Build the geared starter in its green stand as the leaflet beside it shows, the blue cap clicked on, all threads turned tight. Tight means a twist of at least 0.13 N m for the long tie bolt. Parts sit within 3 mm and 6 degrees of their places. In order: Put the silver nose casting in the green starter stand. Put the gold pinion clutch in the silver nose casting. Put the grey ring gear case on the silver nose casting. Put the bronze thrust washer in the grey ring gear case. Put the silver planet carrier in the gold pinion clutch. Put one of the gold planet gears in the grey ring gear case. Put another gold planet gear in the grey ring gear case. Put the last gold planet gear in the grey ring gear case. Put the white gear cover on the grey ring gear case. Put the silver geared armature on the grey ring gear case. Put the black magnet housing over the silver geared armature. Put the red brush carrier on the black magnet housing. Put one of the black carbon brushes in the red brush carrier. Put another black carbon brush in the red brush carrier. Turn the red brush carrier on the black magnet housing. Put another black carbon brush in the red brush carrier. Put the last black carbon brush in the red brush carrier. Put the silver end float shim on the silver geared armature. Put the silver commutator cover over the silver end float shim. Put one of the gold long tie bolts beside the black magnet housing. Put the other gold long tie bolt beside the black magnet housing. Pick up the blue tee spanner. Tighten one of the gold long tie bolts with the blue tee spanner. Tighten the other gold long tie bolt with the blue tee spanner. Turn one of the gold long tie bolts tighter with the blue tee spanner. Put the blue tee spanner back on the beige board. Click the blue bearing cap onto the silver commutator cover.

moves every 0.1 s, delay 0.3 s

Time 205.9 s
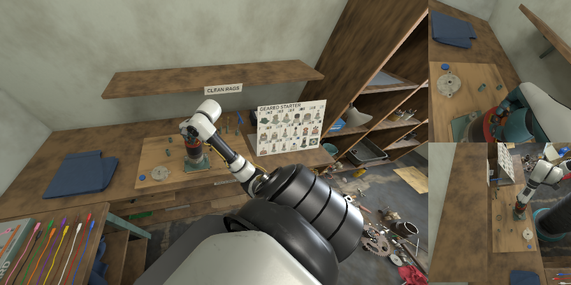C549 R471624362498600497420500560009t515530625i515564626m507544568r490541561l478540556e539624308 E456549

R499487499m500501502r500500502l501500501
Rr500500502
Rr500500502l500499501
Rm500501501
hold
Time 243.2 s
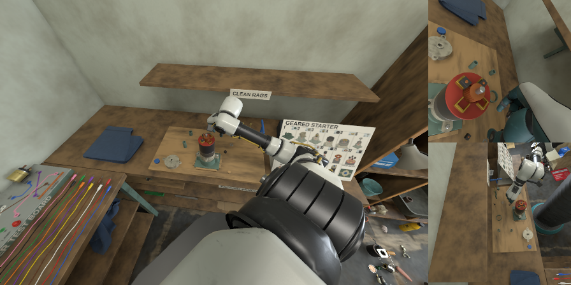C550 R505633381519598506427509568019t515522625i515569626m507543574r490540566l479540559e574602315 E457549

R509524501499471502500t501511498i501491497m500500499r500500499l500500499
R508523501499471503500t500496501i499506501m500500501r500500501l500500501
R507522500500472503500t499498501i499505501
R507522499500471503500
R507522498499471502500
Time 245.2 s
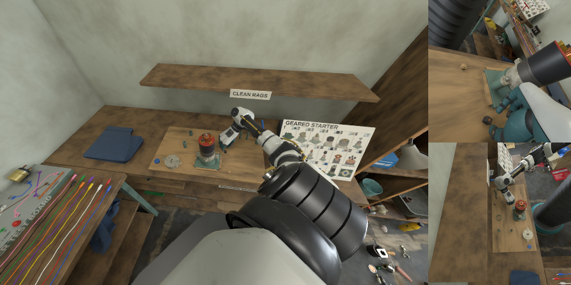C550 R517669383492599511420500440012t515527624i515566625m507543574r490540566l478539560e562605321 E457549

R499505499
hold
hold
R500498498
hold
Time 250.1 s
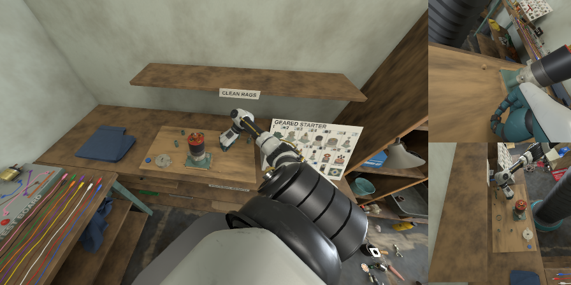C550 R517671383492599511420500440001t515535624i516558625m507545564r490542558l478541552e561606321 E457549

hold
Rt502507498r500501499
hold
hold
R490481493
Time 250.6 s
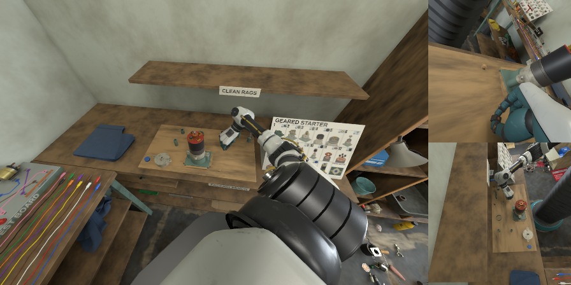C550 R517668383492599511420500440001t515535624i516558625m507545564r490542558l478541552e563604321 E457549

R481463487501500501500
R476451483
R476453482501499501500
R475453483
R475453484
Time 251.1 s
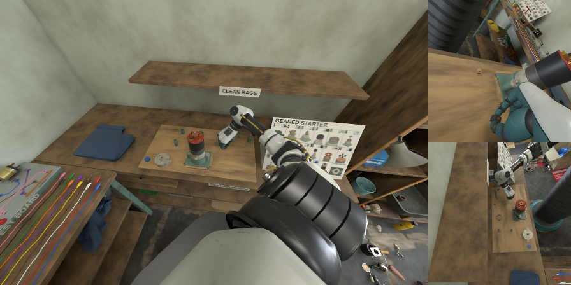C550 R514661380492599512420500440001t516535624i516558625m507545564r490542557l478541552e567602320 E457549

R475453484501500501500
R475454484
R474454484501500501500
R472455484501499501500
R467462485502499502500
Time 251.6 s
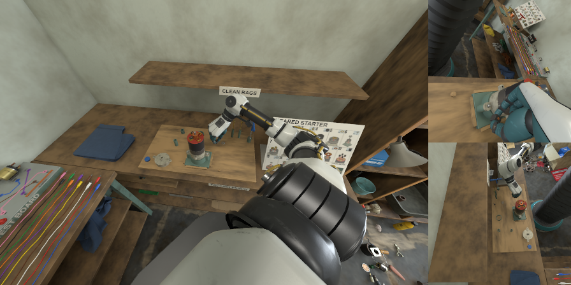C550 R502638372491599513421501439001t516535624i516558625m507545564r490542557l478541552e574592323 E457549

R464471486502499502500
R468493491502499502500
R476512495502499502500
R488516498
hold
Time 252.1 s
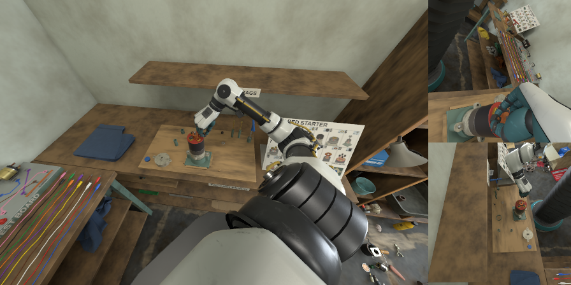C550 R487619365488598516421501438001t516535624i516558625m507545564r490542557l478541552e567594327 E457549

R500499499
hold
hold
R498499499507500498500
R497499499512500495500
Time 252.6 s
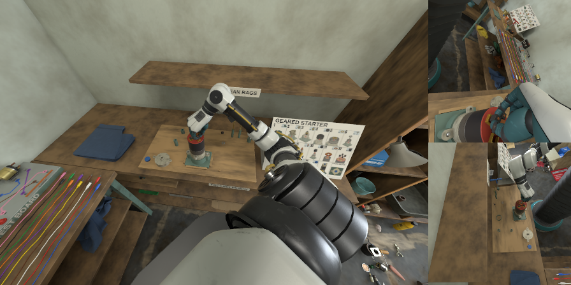C550 R481623364486598518422500438001t516535624i516558625m507545564r490542557l478541552e560603324 E457549

R497500497512500492500
R496500497510500491500
R497501498
R498502499
R500502499500500499500
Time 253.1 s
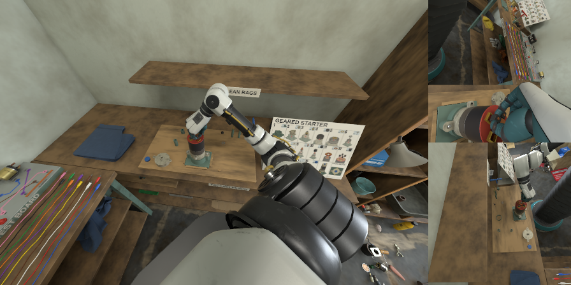C550 R481623364492595529422512438001t516535624i516558625m507545564r490542557l478541552e556607323 E457549

R500500498499500500500
R500498499496500505500
R501498500493500510500
R503499501491500512500
R503500501491500512500
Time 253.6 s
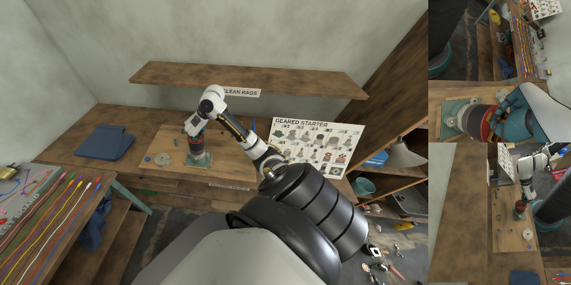C550 R480624364496594533423518439001t516535624i516558625m507545564r490542557l478541552e552610321 E457549

R501500501494500508500t500507498
R500500500497500504500
hold
hold
hold
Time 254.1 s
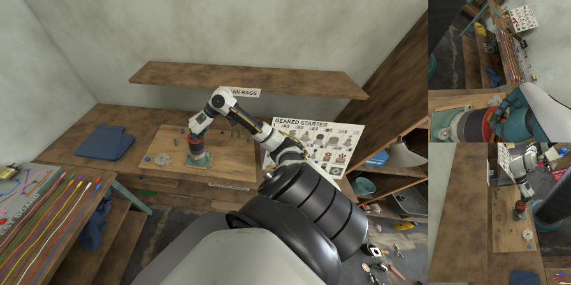C550 R481624364481596521422498438001t516535624i516558625m507545564r490542557l478541552e564601323 E457549

hold
Rt500504499i500497499
Rt500499500i500499500
Rt500498500i500502500
Rt500497500i500503500
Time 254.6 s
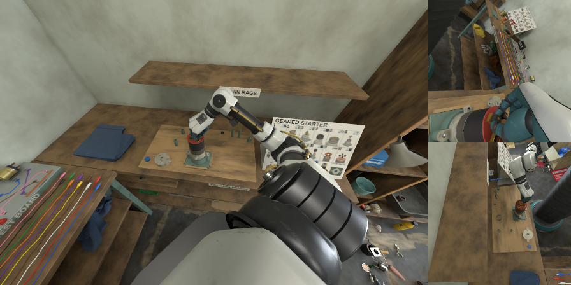C550 R481624364480596520422497438001t515535624i516558625m507545564r490542557l478541552e565600323 E457549

hold
Rm500500501r500500501l500500501
R499494499t500499500m500500502r500499504l500499504
R499488499i499501500m500497505l500499503
R499482499t500499500m500498505l500500503
